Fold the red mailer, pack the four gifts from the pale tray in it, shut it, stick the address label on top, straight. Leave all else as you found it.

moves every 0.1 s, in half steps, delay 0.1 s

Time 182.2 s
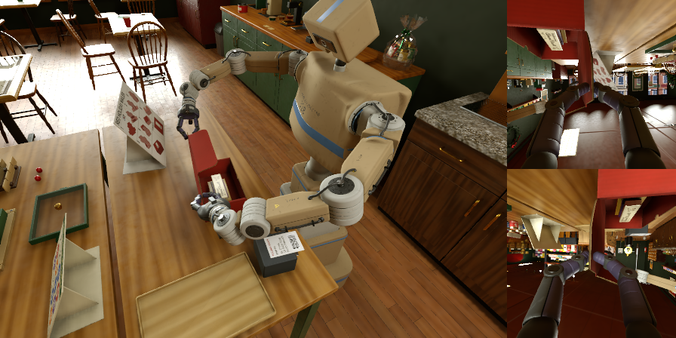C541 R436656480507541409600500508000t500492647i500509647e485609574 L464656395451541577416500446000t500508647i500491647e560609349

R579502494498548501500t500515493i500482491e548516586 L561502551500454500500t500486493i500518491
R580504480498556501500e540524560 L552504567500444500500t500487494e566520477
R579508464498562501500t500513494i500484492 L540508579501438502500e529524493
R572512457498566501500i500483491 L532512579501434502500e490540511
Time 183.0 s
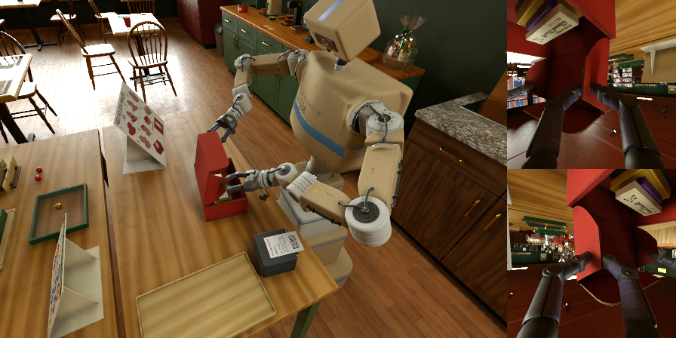C541 R461661472442540429578500437000t500494645i500510648e492625580 L480661416411541522476500403000t500505645i500490647e569626348

R541560509 L537558517
R531562508 L531560511
R524562508 L523560507
R516550506t500510496i500478488 L517546504
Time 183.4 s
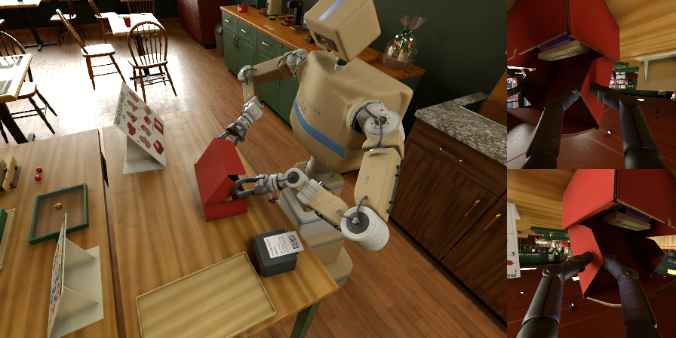C541 R468673475441540430577500436000t500495645i500510648e498636581 L487673418411541521477501403000t500504644i500490647e575636351

R508528502 L507524503t500492496
L502506503
hold
hold
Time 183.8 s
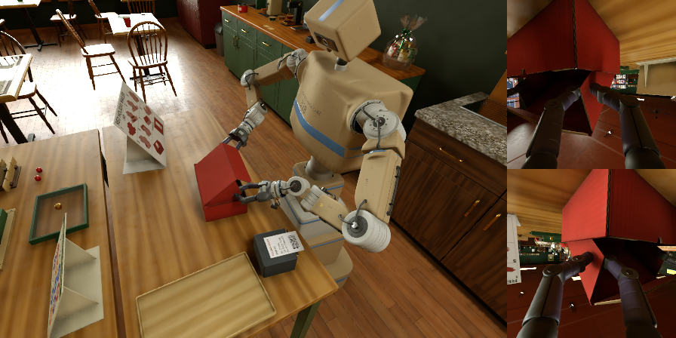C541 R469677475441540429577500436000t500495645i500510648e500638581 L488678418411541521477500403000t500505644i500490647e576638352

R507502500502500499500t500504499i500488495 Lt500492497i500522488
R510502501t500499500i500499500
R510502501t500498500i500502500
R512500500t500497499i500504499
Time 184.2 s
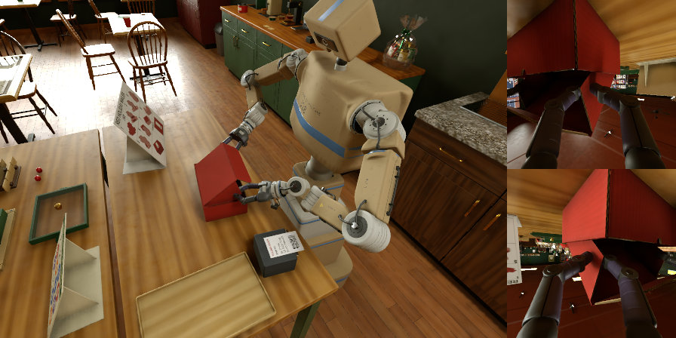C541 R470678476441541430577500436001t500493645i500511648e500639581 L488678418411541522477500403000t500505644i500490647e576638352

R520502506t500490500i500510499
R529502515t500476500i500521499
R535500532t500466499i500524499
R532490546501498502500t500477499e520486539
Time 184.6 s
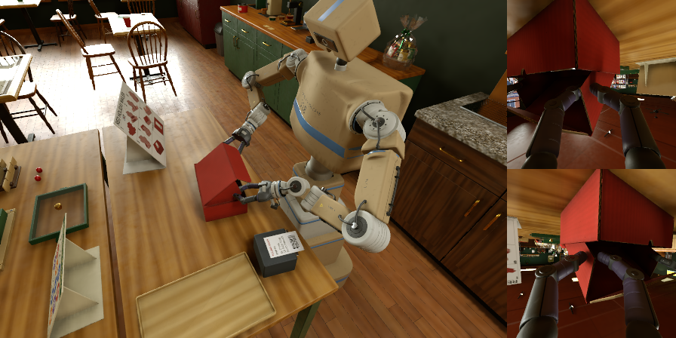C541 R474678478442541430577500436033t500475646i500524647e503640583 L488678418411541522477500403000t500505645i500490647e576638352

R516470551504480500500t500492500e499416565
R495450548511460495500t500502501i500503500e489356580
R485444547521448492500t500503501
R482442547527440490500 L501500502500500500500
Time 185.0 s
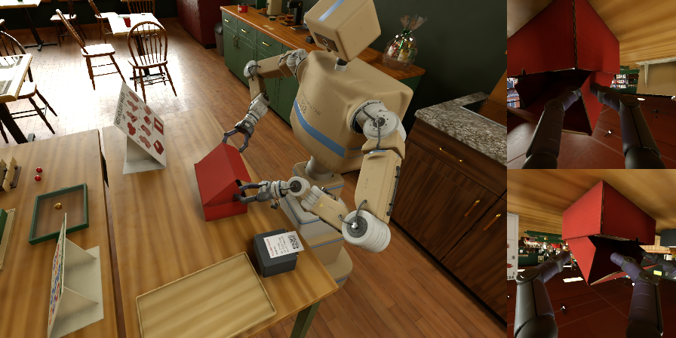C541 R477671487455545423587502451060t500461646i500537647e504618597 L488678419411541522476500403000t500505645i500490647e576638352

R482440528531438490500
R482442495538438492500 Lt500492497i500523487
R481446455541438498500
R482450424544440503500e395420361
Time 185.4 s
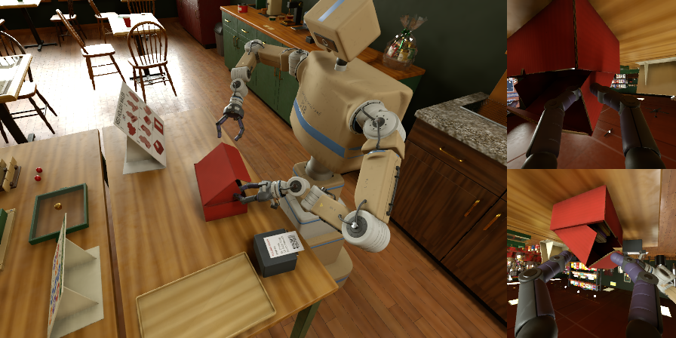C541 R474661489492563423600504493059t500462646i500537647e496603591 L488678419411540521477500403000t500505645i500490647e576639353

R495458403541448505500
R511474386532460506500 L503498501
R521494385521472503500
R524508404
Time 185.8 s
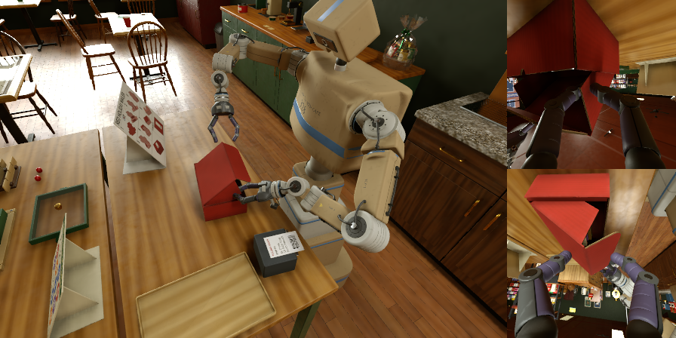C541 R474655469513580442596504528059t500462646i500537647e481591559 L488678419411541521477500403000t500505645i500490647e576639353

R520516438
R511526472 Lt500493498
R504530495
R499524503
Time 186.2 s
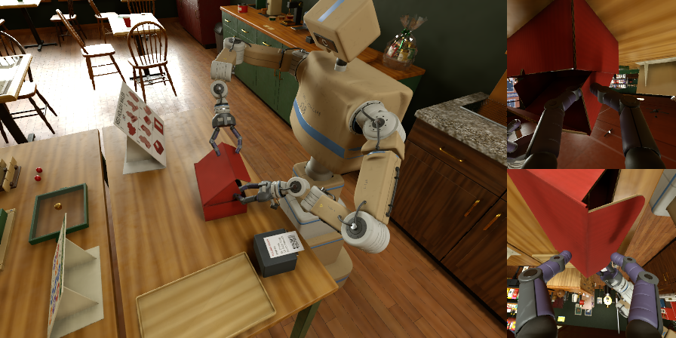C541 R477660458515582445595504531059t500462646i500537647e480593550 L488678418411540521477500403000t500505645i500491647e576639353

R500516504
R501506502
hold
Li500523486
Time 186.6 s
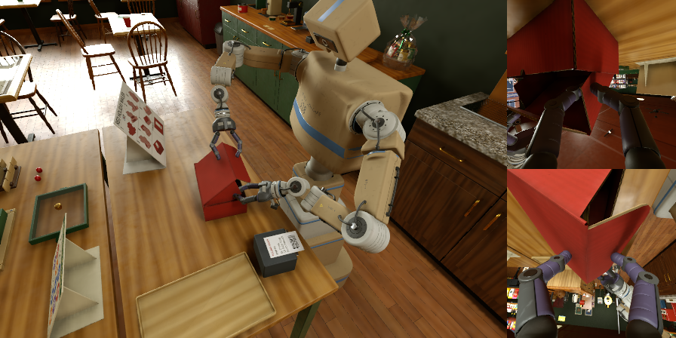C541 R477663458514582444595504531059t500462646i500538647e479595550 L488678418411541521477500403000t500505645i500491647e576639353

hold
Rt500506500i500491499 Lt500496498i500514493
L503498508500504500500t500499500i500501500
Rt500506499i500491498 L504498510t500502500i500498500
Rt500508499i500493499 L505496508t500504500i500496499
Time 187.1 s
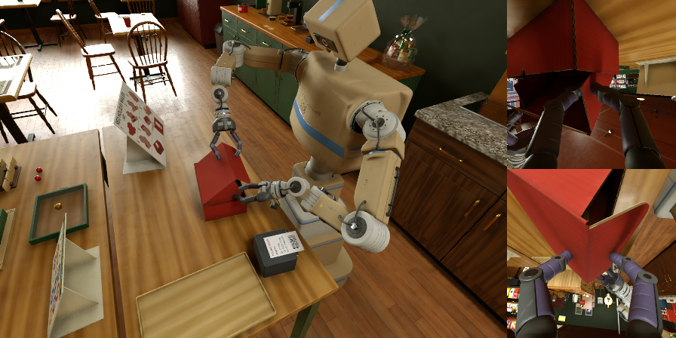C541 R477663458514582444595504530053t500464646i500533646e479595550 L488678419411540523475500403000t500506645i500489648e576639352

R505502504498500504500 L513498509t500511500i500492499
R507504507496500512500i500492499 L524498508t500513501i500490499
R505508508494502520500 L540498503t500511500i500490499
R503510505494502528500i500492499 L553496490t500504500i500493499e535496487
